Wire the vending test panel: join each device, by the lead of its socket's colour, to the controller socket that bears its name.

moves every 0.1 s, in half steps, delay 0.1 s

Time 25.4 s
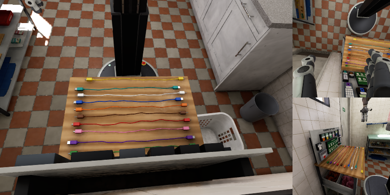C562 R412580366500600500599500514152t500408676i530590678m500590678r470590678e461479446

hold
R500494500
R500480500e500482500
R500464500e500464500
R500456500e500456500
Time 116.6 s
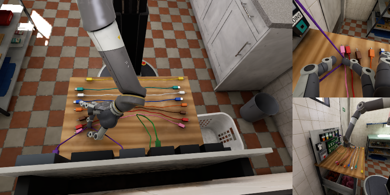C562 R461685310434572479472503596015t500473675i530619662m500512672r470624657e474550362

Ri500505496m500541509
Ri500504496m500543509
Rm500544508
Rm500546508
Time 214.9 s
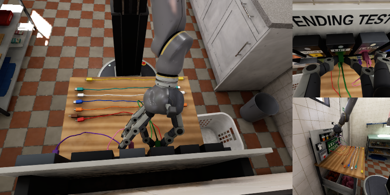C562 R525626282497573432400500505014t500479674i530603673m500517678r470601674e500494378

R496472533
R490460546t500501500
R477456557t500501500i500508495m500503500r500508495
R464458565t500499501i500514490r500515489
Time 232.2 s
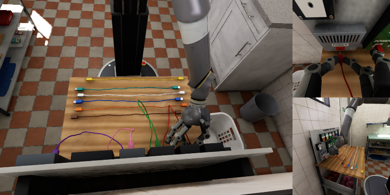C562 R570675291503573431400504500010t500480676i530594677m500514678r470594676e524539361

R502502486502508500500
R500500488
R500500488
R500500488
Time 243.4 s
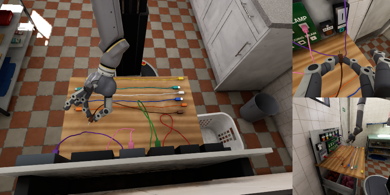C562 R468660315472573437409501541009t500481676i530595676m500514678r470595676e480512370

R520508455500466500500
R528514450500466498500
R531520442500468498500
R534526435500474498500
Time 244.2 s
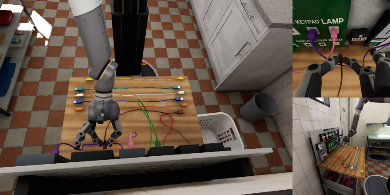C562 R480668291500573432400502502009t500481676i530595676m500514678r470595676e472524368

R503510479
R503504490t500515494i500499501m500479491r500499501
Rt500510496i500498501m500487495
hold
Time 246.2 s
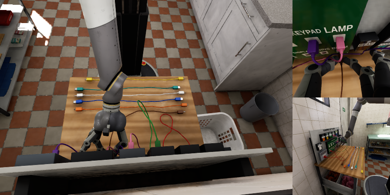C562 R485671282496573432401503510010t500481676i530594676m500515678r470593676e481528364

R501502490t500512495m500483493
R501500490t500514495m500480492
Rt500516494m500477490
Rt500517493m500474488
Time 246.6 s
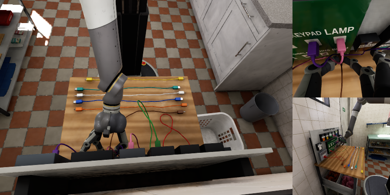C562 R485671281496573432401503510010t500482676i530595676m500515678r470595676e481529363

Rt500519492m500471486
Rm500470486
hold
hold
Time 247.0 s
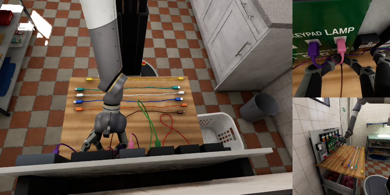C562 R485671281496573432401503510009t500482676i530595676m500515678r470595676e481529363

hold
hold
hold
hold
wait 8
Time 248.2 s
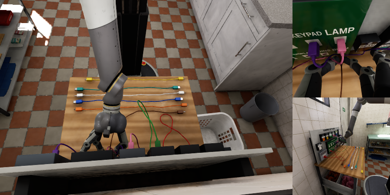C562 R486671281496573432401503510009t500482676i530595676m500515678r470595676e481529363

hold
hold
hold
hold
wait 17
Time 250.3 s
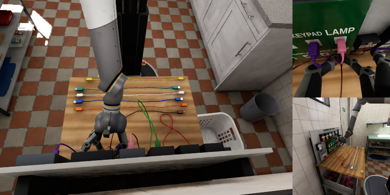C562 R486671281496573432401503509009t500483675i530595676m500515678r470595676e481529363

hold
hold
hold
R497502490
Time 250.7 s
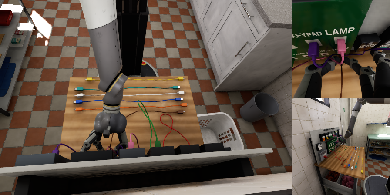C562 R486671281496573432401503510009t500483675i530595676m500515678r470595676e481529363

R498502486
R499502480
R499502476
R499502478
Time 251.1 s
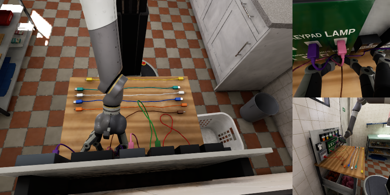C562 R486671280496573432401503510009t500483675i530595676m500515678r470595676e482529363

R499502476
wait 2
R501502478
hold
R499502480t500522490m500464481r500501499
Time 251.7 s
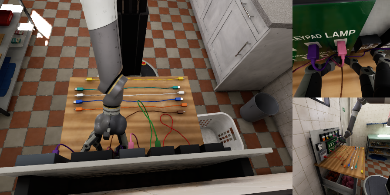C562 R486671280496573432401503510009t500484675i530595676m500516678r470595676e482529363

R500502486t500532483i500501500m500450467r500502499
R503500494t500533482m500449465
R501500496t500524488i500508496m500460476r500508496
Rt500506497i500517490m500485493r500517491
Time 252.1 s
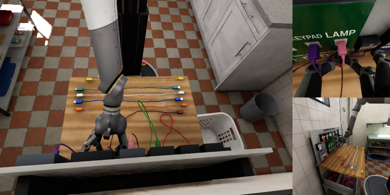C562 R486671280496573432401503510008t500484675i530596675m500515678r470596676e482529363

Rt500493501i500526483m500504499r500522487
Rt500491501i500520487m500507500r500519487
R501502494t500491501i500513490m500507500r500512490
Rt500492501
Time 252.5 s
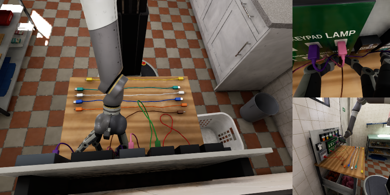C562 R486671280496573432401503510013t500481675i530616664m500518678r470615666e482529363

Rm500501500r500508493
R498500502r500509492
R493508507501494504500i500501499r500507493
R489514511501490506500r500502498
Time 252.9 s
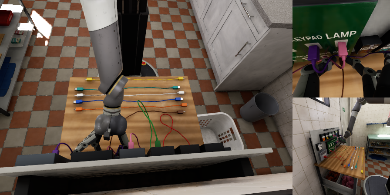C562 R486671279496573432401503510026t500473676i530624657m500523678r470623659e482529363

R491510509501492504500t500500501r500501499
Rt500502500r500502498
Rt500503500r500504497
Rt500505499m500496500r500502498
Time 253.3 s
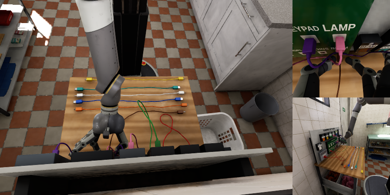C562 R484673281497573432400500504026t500473676i530624657m500522678r470622659e480530363

Rt500506500m500495500r500502498
Rt500506500
Rt500505500m500495500
Rt500501500m500495500
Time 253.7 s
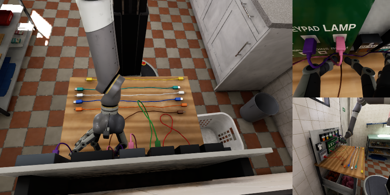C562 R484673281497573432400500504017t500478676i530625657m500518678r470624657e480530363

Rt500499500m500495500
Rt500508497i500499501m500491496r500499500
Rt500522491i500494505m500471485r500495504
R500500500t500535482i500493506m500455470r500493506
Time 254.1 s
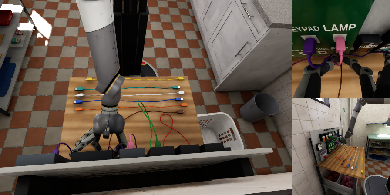C562 R484673281497573432400500504013t500478676i530624657m500515678r470624657e480530363

Rt500537479i500492506m500451465r500492506
Rt500536480i500492506r500492506
R499498492i500492506r500492506
R500498482i500492505m500451466r500492505
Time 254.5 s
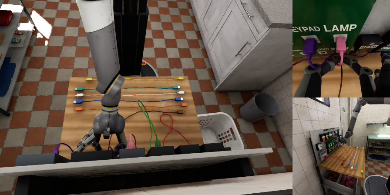C562 R485673281497573432400500504009t500482675i530616664m500514677r470615664e480531363

R501496476i500492505r500492505
R500496472i500492505r500492505
R500494470i500492505r500492505
R500494468i500492505r500492505
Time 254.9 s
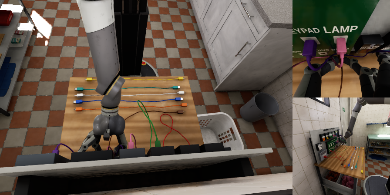C562 R485673280497574433400500504008t500483675i530607670m500514677r470606670e481531363

R502496467i500491504r500492504
hold
hold
R499496474i500497501r500497501
